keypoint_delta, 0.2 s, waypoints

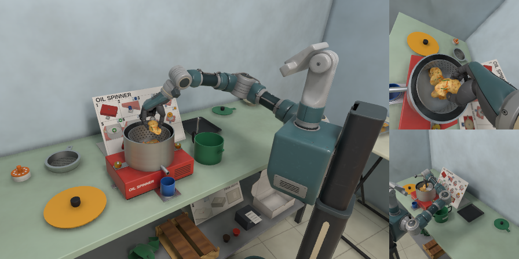R -139 479 933, 0 100 0, -100 0 -9, 26, tips 15 22 125, 24 64 126, 6 63 125, -10 41 65, -22 39 59. Base. Camera 1488, 3 46 89, 100 -6 0

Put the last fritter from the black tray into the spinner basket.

R500522500495500500504500500t500503500i500498500m501501500r500500500l501500499 B500500500
